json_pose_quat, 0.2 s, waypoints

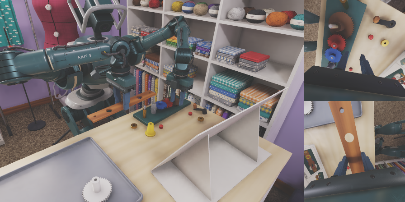R 390 -190 145, 0 1 -100, -99 13 0, 41. L 477 64 81, 0 -2 -100, 100 -3 0, 35. Base. Camera 843 -605 520, -52 69 -51, 78 62 4
{"right": {"position": [0.390, -0.190, 0.145], "rotation": [0.005, -0.661, 0.750, 0.002], "gripper": 0.041}, "left": {"position": [0.477, 0.064, 0.081], "rotation": [0.007, 0.717, 0.697, -0.006], "gripper": 0.035}, "base": [0.000, 0.000, 0.000]}

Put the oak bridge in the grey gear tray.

{"right": {"position": [0.385, -0.244, 0.133], "rotation": [0.002, -0.659, 0.752, 0.001], "gripper": 0.031}, "left": {"position": [0.432, 0.046, 0.087], "rotation": [0.006, 0.720, 0.694, -0.010]}}
